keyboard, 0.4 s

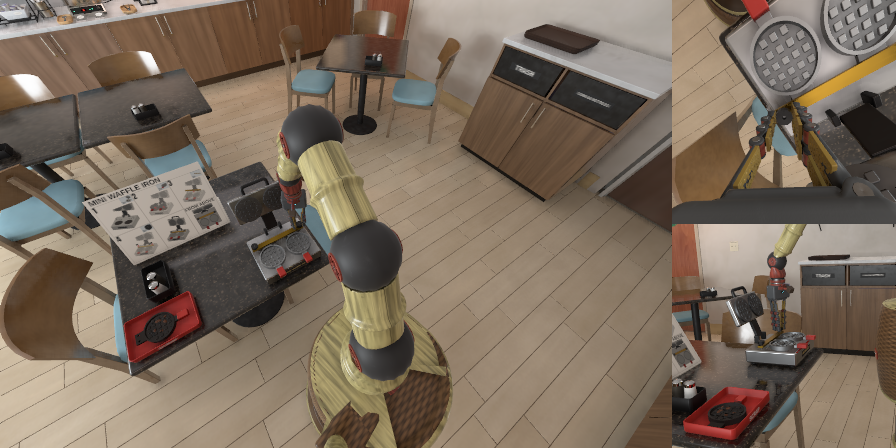R -157 868 636, 0 100 1, -100 0 -9, 25. Camera 1732, 0 81 59, 100 0 0

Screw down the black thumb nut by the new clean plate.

> w1 e48 x8
